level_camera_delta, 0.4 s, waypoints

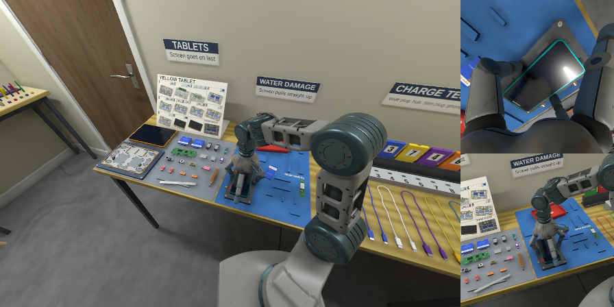R 59 602 436, 0 100 -1, -96 0 29, 83, tips 0 -51 157, 124 0 138, 0 51 157, -124 0 138. Base. Camera 632, 0 72 70, 100 0 0

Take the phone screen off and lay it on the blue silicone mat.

R500505500500500500501t500500500i501500500m500500500r499500500 B500500500
